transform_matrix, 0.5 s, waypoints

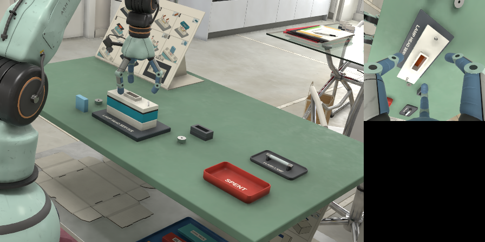R 480 203 97, 1 1 -100, 100 5 1, 95, tips 0 -56 147, 48 28 147, -48 28 147. Base. Camera -503 -867 629, 68 61 -40, 70 -71 10
matrix: -0.053 0.999 0.008 0.480 0.999 0.053 0.006 0.203 0.006 0.008 -1.000 0.097; gripper: 0.095; thumb: 0.000 -0.056 0.147; index: 0.048 0.028 0.147; middle: -0.048 0.028 0.147
base: 0.000 0.000 0.000

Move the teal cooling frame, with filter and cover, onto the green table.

matrix: 0.006 1.000 0.005 0.479 1.000 -0.006 0.002 0.198 0.002 0.005 -1.000 0.083; gripper: 0.092; thumb: 0.000 -0.055 0.147; index: 0.046 0.027 0.147; middle: -0.046 0.027 0.147
